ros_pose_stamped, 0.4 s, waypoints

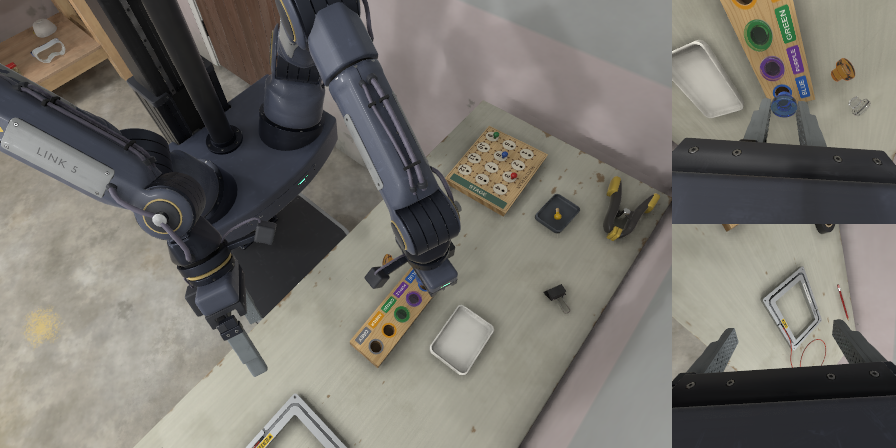R 433 -258 174, 60 -18 -78, 71 -34 62, 110. L 545 23 75, 7 14 -99, -93 36 -1, 29. Camera 626 -242 722, -37 32 -87, 73 68 -6
right_pose: {position: {x: 0.4328, y: -0.2576, z: 0.1741}, orientation: {x: 0.790, y: 0.516, z: 0.214, w: 0.253}}
right_gripper: {position: 0.1100}
left_pose: {position: {x: 0.5451, y: 0.0233, z: 0.0752}, orientation: {x: -0.562, y: 0.823, z: 0.039, w: 0.070}}
left_gripper: {position: 0.0288}

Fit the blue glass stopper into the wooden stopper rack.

left_pose: {position: {x: 0.5506, y: 0.0272, z: 0.0626}, orientation: {x: -0.552, y: 0.825, z: 0.066, w: 0.106}}
left_gripper: {position: 0.0000}
